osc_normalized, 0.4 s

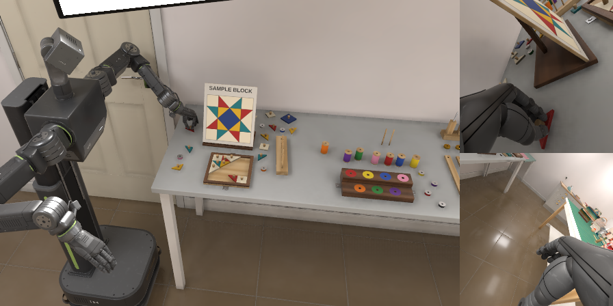R 356 -522 220, 0 0 -100, 98 -21 0, 81, tips 13 -10 103, 18 89 104, 3 90 105, -11 90 102, -24 88 86. L 397 405 22, 0 0 -100, -90 -43 0, 7, tips 13 -28 105, 20 -44 106, 6 -50 105, -8 -34 55, -18 -33 50. Base. Camera 845 -1132 1200, -12 75 -65, 99 15 -1

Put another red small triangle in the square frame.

[0.000, 0.000, 0.000, 0.000, 0.000, 0.000, -1.00, 0.000, 0.000, 0.000, 0.000, 0.000, 0.000, 0.000, 0.000, 0.000, 0.000, 0.000, 0.000, 0.000, 0.000, 0.000, -0.002, 0.003, 0.025, 0.000, 0.000, 0.000, 1.00, 0.000, -0.019, -0.002, -0.004, -0.007, -0.006, 0.000, 0.014, -0.003, 0.000, 0.000, -0.019, -0.001, 0.000, -0.013, 0.000, 0.000, 0.000]
